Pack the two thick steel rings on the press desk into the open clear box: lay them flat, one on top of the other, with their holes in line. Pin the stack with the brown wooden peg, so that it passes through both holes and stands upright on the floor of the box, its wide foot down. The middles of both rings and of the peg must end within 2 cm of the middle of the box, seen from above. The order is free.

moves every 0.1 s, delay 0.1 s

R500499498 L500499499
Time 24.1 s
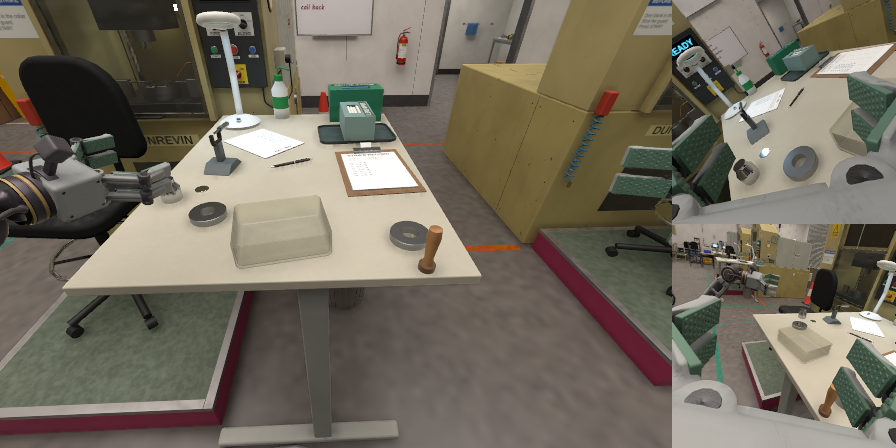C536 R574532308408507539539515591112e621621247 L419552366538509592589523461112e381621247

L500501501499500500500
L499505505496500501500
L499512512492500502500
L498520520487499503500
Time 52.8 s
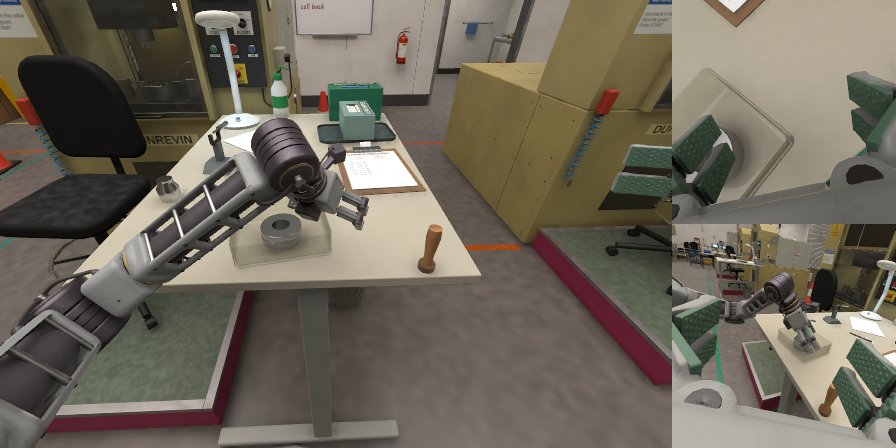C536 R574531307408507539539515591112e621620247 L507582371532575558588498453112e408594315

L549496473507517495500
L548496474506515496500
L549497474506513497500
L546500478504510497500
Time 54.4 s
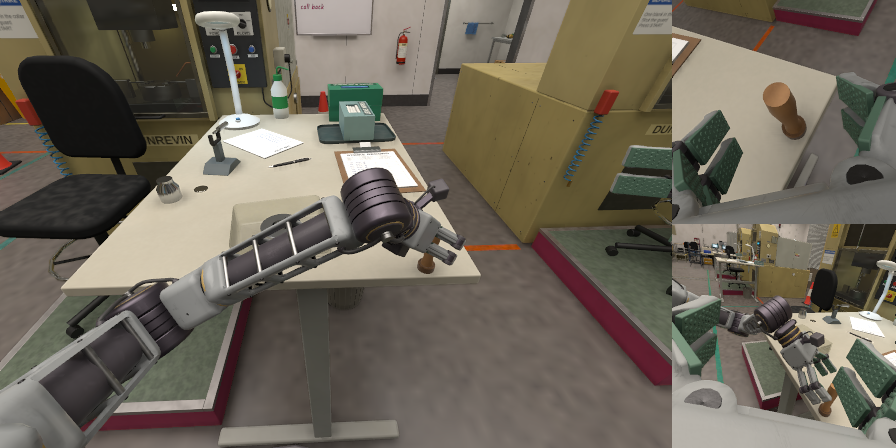C536 R574532307408507539539515591112e620621247 L548588359555564553569500428080e429600318

L509510510
L505505505500500499500
L502501501
L499500500
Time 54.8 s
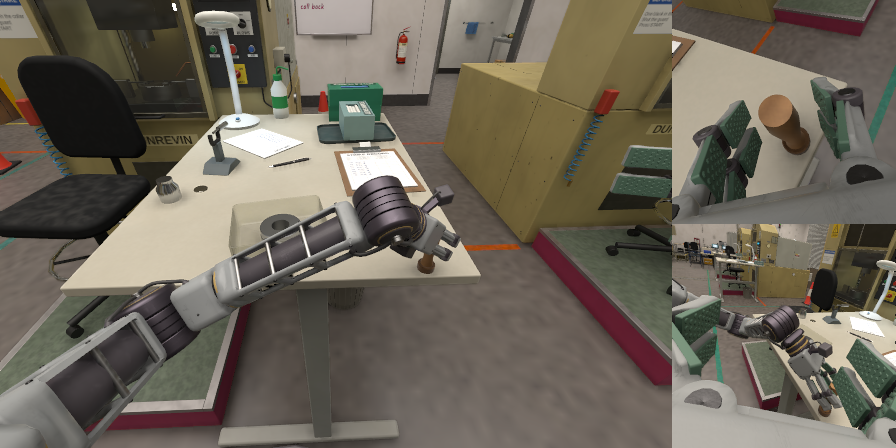C536 R574532307408507539539515591112e620621247 L551591362556564553569500428062e431600318

hold
L498498499500500500460
L499498499500500500460
L499498499500500500460
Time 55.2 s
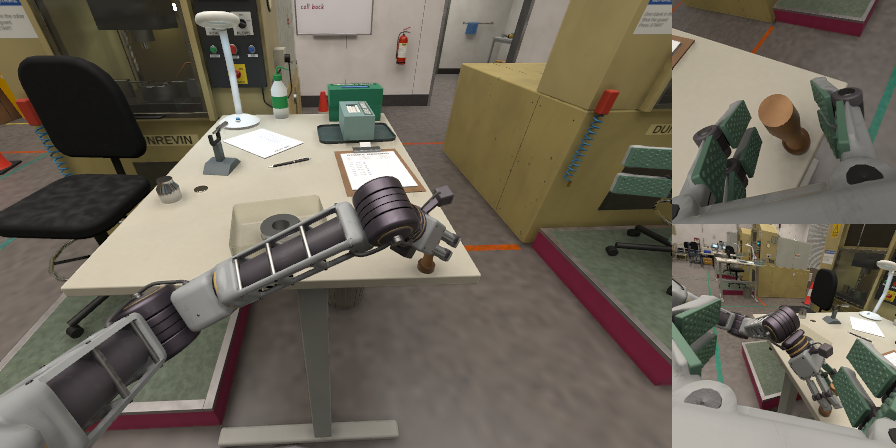C536 R574532307408507539539515591112e620621247 L551591363556564553569500428050e431600318

L499499499500500500460
L498498499500500500468
hold
hold
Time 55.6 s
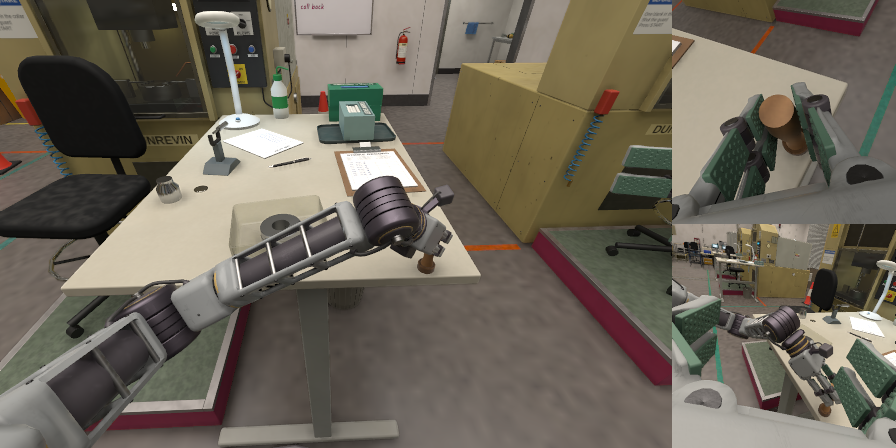C536 R574532307408507539539515591112e620621247 L551591363555564553569500428026e431600318

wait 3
L498499499
hold
hold
L498493499
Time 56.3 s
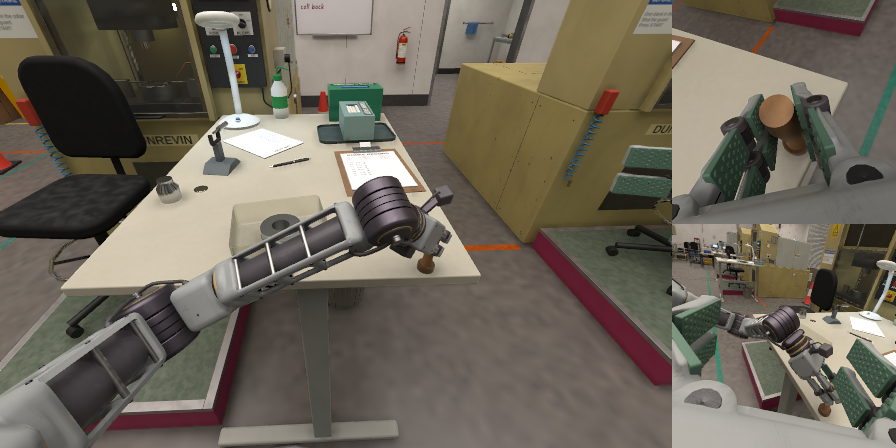C536 R574532307408507539539515591112e620621247 L551591363556564553569500428026e430600318

L497485500
L493474501
L485468503500499500500
L471468508500498500500
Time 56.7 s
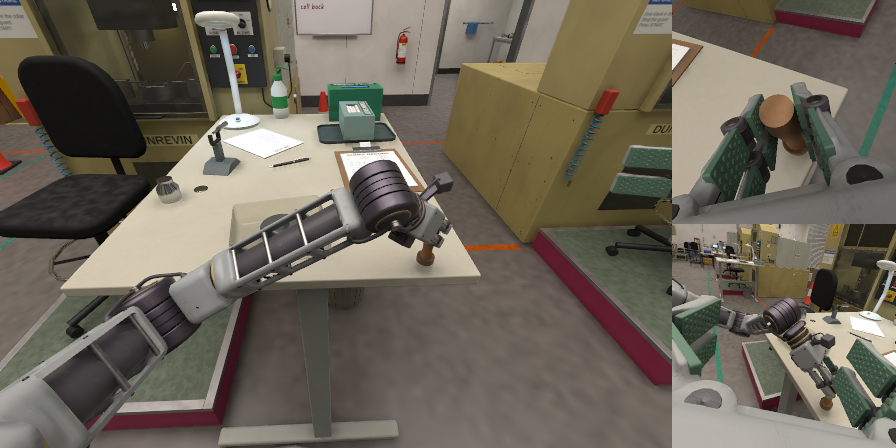C536 R574532307408507539539515591112e620621247 L548582363555564554570500428026e430596320

L458474512500497500500
L450480514500496500500
L447486515500495500500
L447490515500493500500
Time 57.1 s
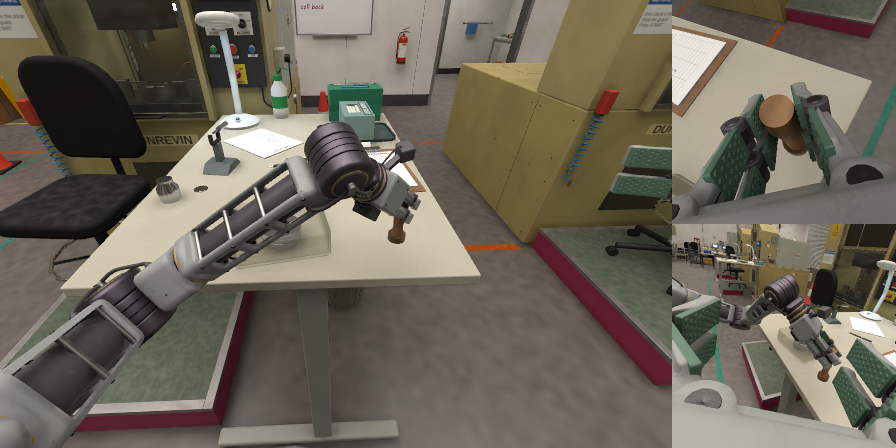C536 R574532307408507539539515591112e620621247 L529574369552564557574500432026e417593319

L448491515500492500500e469500489
L448491515500492500500
L448490515500492500500
L447490515500492500500
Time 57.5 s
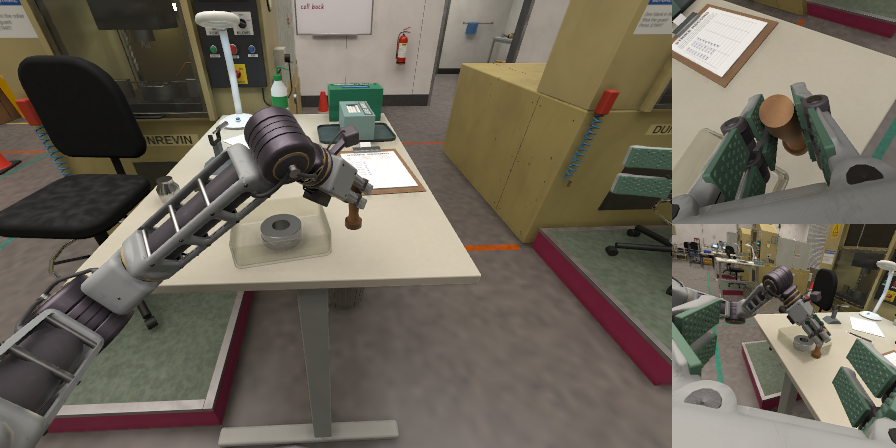C536 R574532307408507539539515591112e620621247 L504570377545564563582499442026e403592314

L447490515500492500500
L447491515500493501500
L448493516500494501500
L452500514500495500500
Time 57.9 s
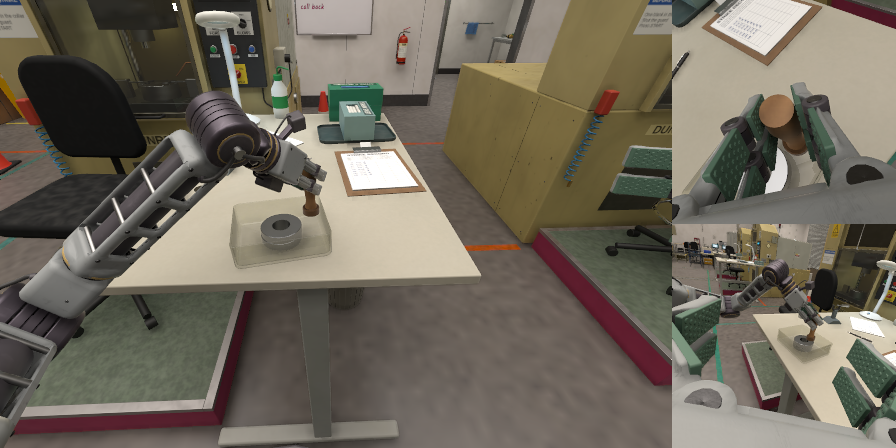C536 R574532307408507539539515591112e621621247 L484567383539564566586500450026e390589307

L457508512500496500500
L470517508
L483523504
L494521500
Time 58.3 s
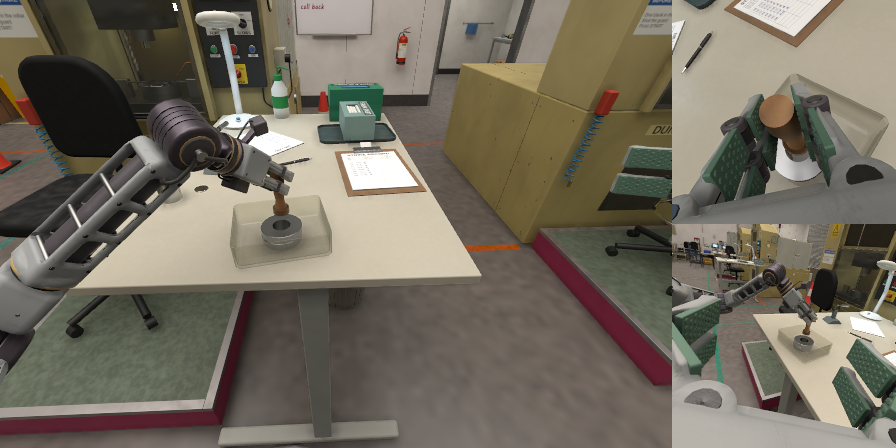C536 R574532307408507539539515591112e621621247 L471574387537564568588500453026e380589297

L499513499
L500505499
hold
hold
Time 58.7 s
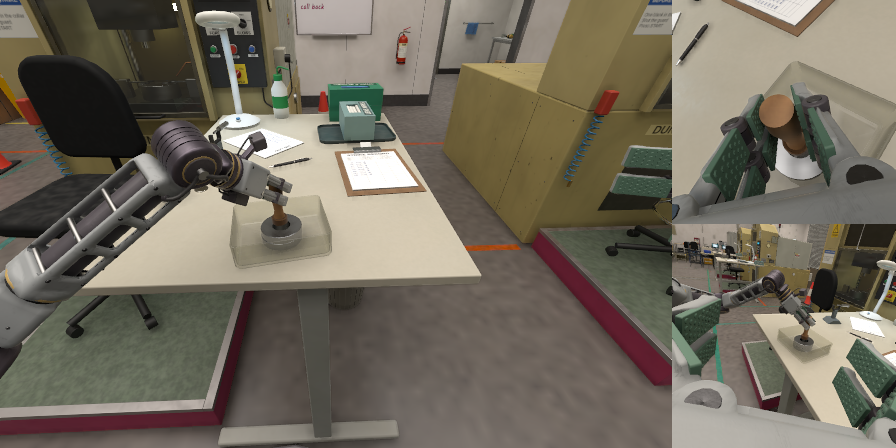C536 R574532307408507539539515591112e621621247 L470578388536564568588500453026e379590296

hold
hold
L501498498
hold
hold
L500499499
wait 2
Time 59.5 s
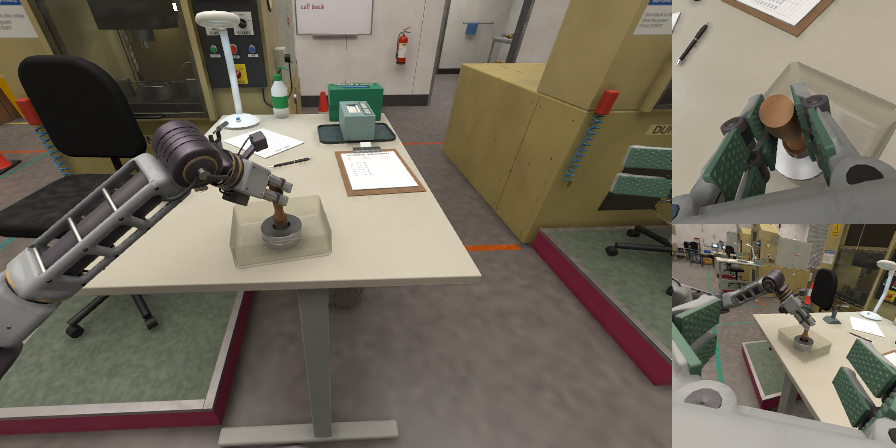C536 R574532307408507539539515591112e621621247 L471578387536564568588500453026e379590296

L500500499
L500502499
L500504499e503506500
L500504499
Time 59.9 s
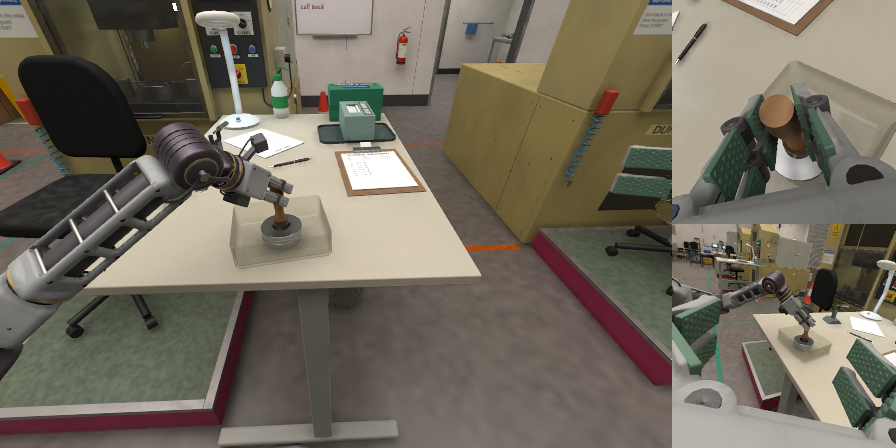C536 R574532307408507539539515591112e621621247 L471579388537564568588500453026e379591295

L500504498
L500504498
L499504498
L499504499
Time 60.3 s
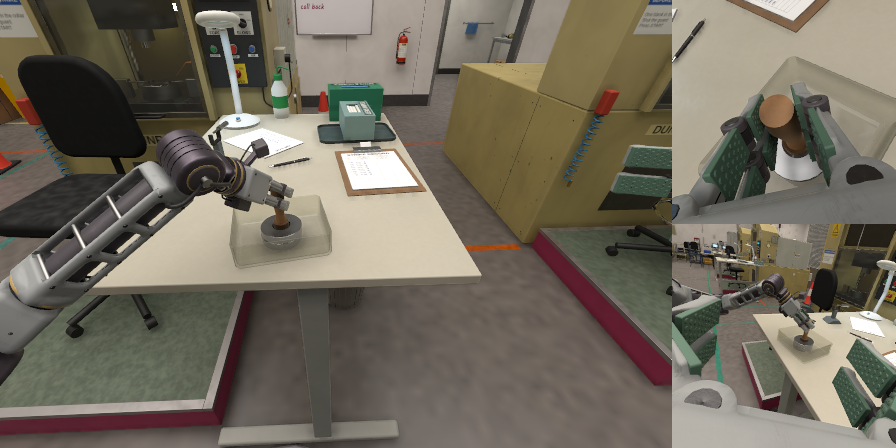C536 R574531307408507539539515591112e621620247 L471582387536564568588500453026e379592294

L499504499
L500505499
L500505499
L500504499
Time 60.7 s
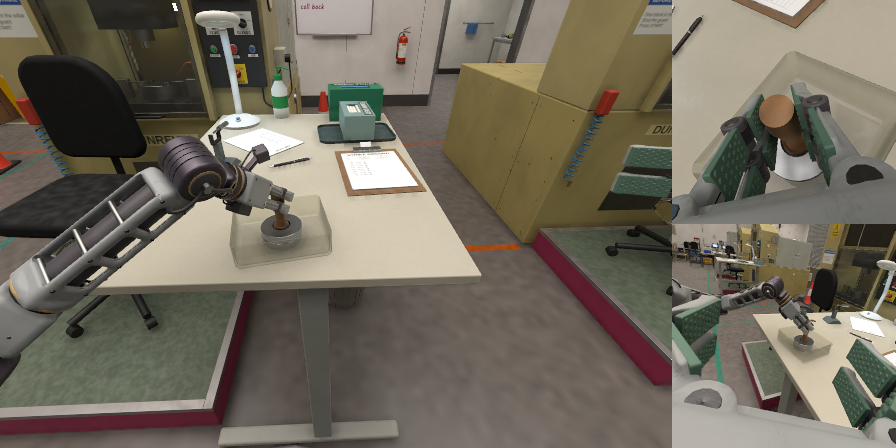C536 R574531307408507539539515591112e621620247 L471584388537564568588500453026e379593293

L499504498
L499504498
L500504499
L500504499
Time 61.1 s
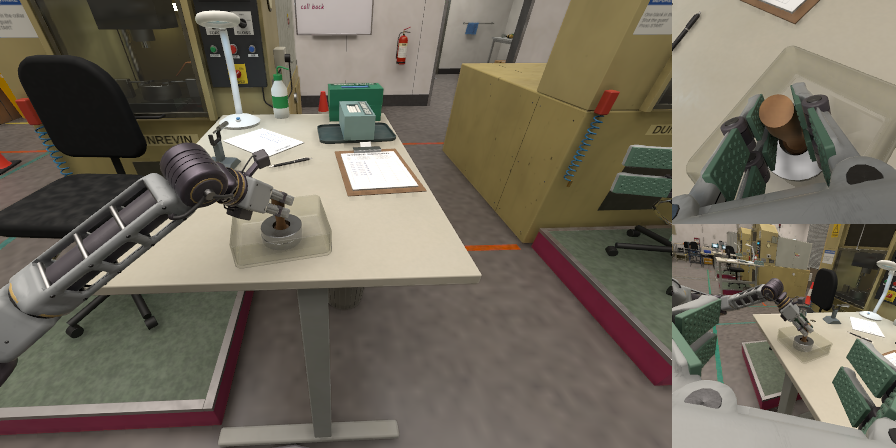C536 R574531307408507539539515591112e621620247 L471587388536564568588500453026e378593292

L500504499
L500504498
L500504498
L500504499
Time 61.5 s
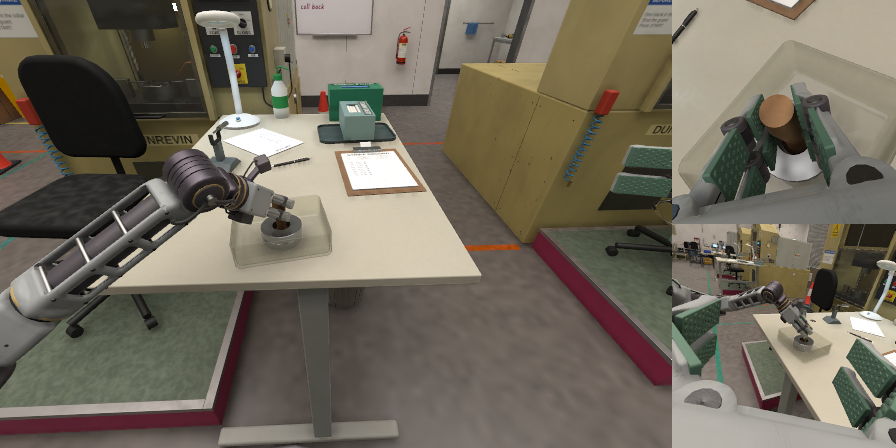C536 R574531307408507539539515591112e621620247 L471589387536564568588500453026e378594291

L500505499
L500505499
L500498499
hold
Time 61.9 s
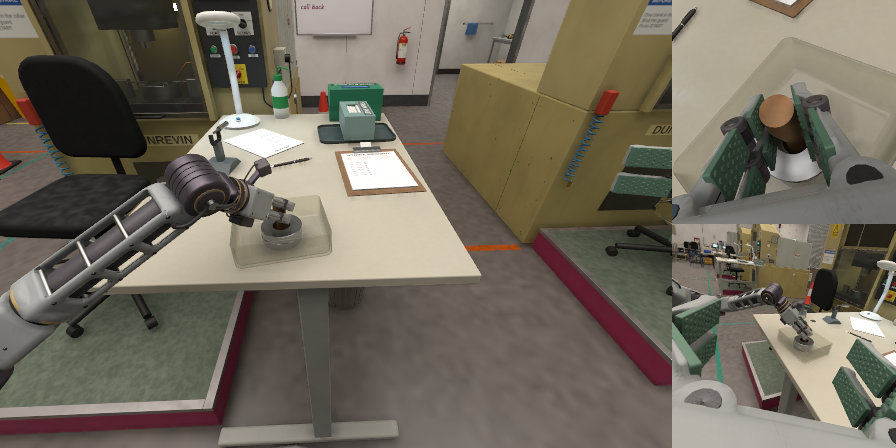C536 R574531308408507539539515591112e621620247 L471590388536564568588500453026e378594291

hold
hold
hold
hold
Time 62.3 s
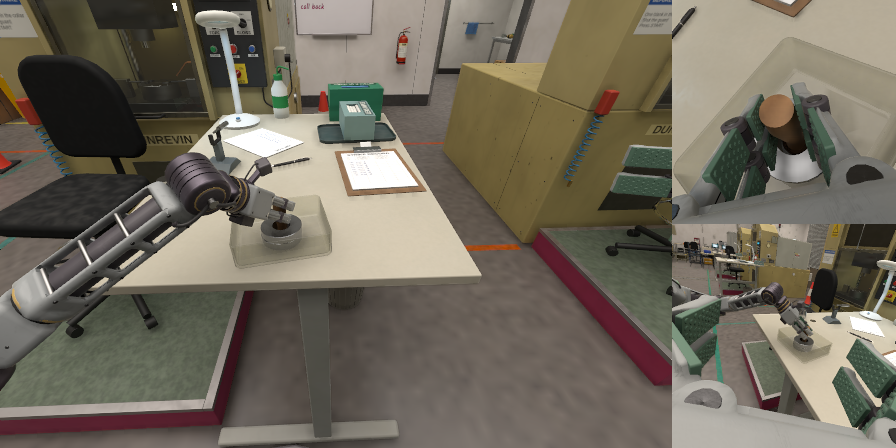C536 R574531307408507539539515591112e621620247 L471590388536564568588500453026e378594291

L499499498500500500524
hold
hold
L500498499
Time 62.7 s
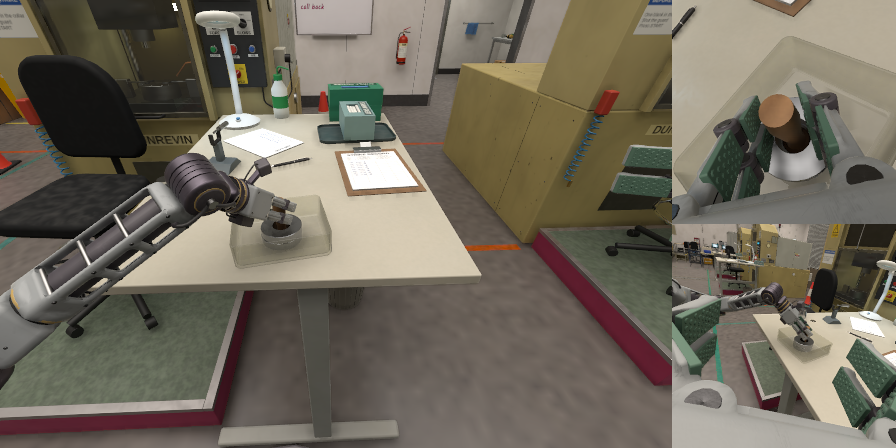C536 R574531307408507539539515591112e621620247 L471590388536564568588500453051e378594291

L500498499501500500540
L498495496501500500540
L496490492500500500540
L493479486500500500537
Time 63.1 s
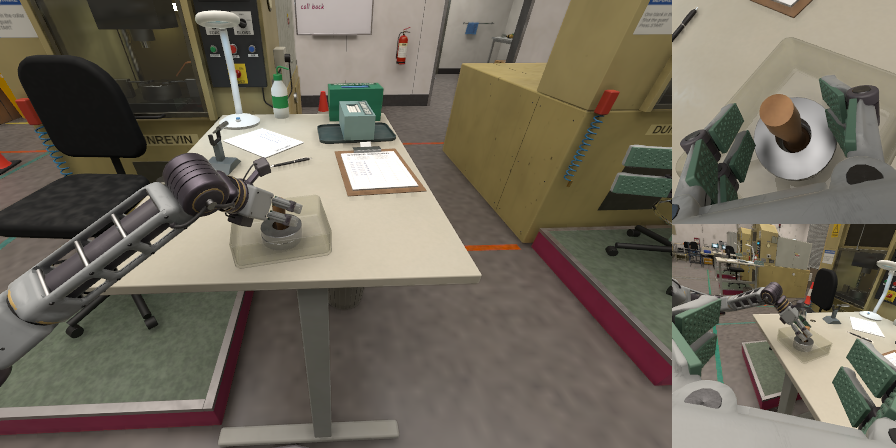C536 R574531307408507539539515591112e621620247 L470589386536564568588500453095e377593290

L490469480
L487461476
L486457474
L487458476
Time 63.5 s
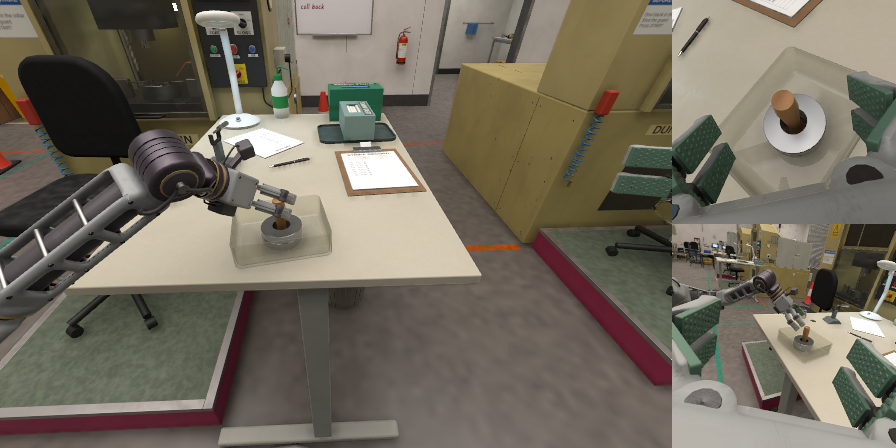C536 R574531307408507539539515591112e621620247 L465574377536563568588500453112e371586288

L490464480
L493474486
L495483491
L497491496
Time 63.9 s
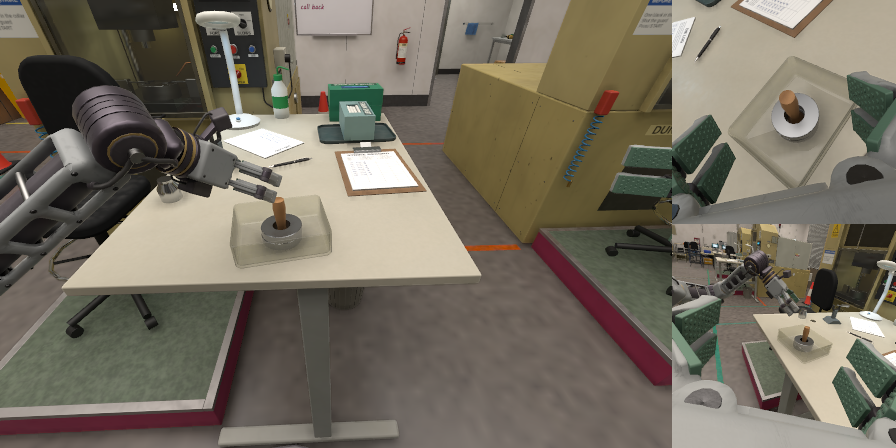C536 R574532308408507539539515591112e621620247 L462563371536563568588500453112e369582288

hold
hold
hold
hold
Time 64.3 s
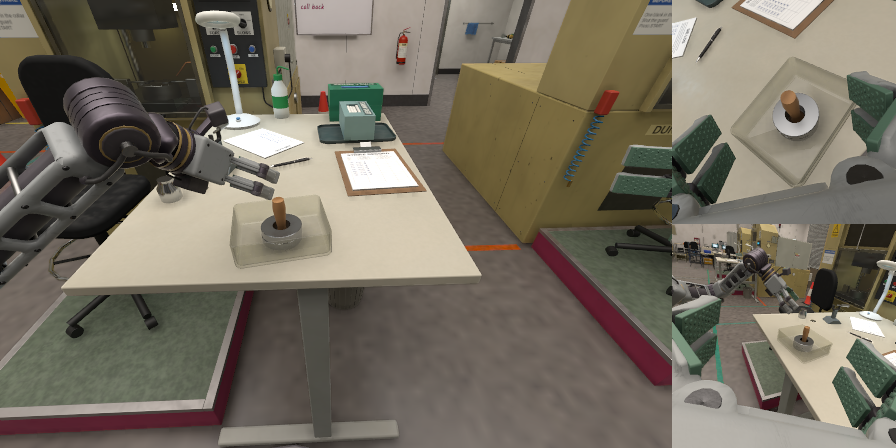C536 R574531308408507539539515591112e621620247 L462562371536564568588500453112e369581288

hold
hold
hold
hold
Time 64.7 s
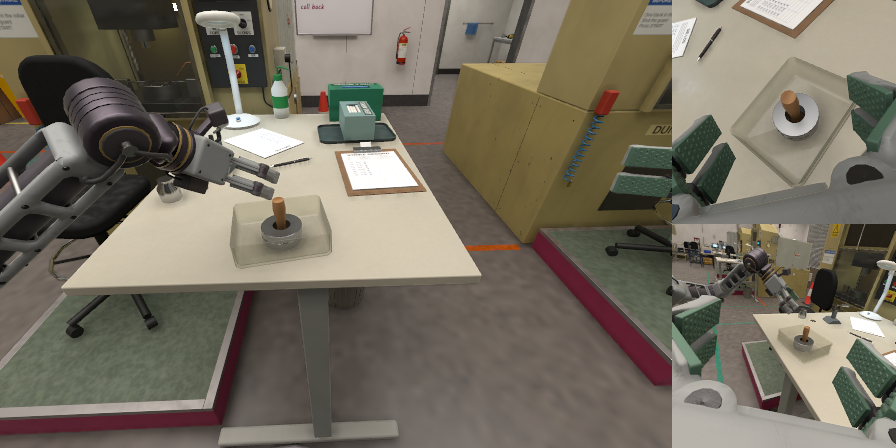C536 R574531308408507539539515591112e621620247 L462562371536564568588500453112e369581288

hold
hold
hold
hold
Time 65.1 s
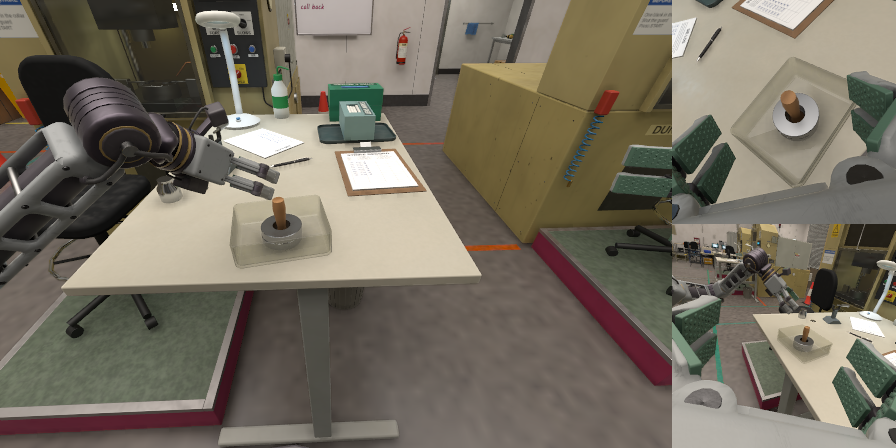C536 R574531308408507539539515591112e621620247 L462562371536564568588500453112e369581288

done
